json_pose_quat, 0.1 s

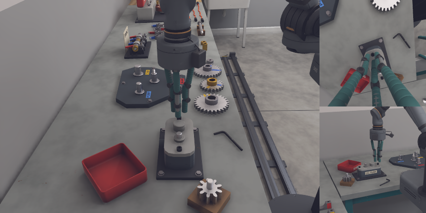R 566 111 102, 0 1 -100, -93 -38 0, 19. Camera 569 751 520, 6 -84 -54, -100 -4 -5
{"arm": {"position": [0.566, 0.111, 0.102], "rotation": [0.003, -0.830, 0.557, 0.001], "gripper": 0.019}}

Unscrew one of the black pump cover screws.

{"arm": {"rotation": [0.000, -0.681, 0.733, 0.004]}}
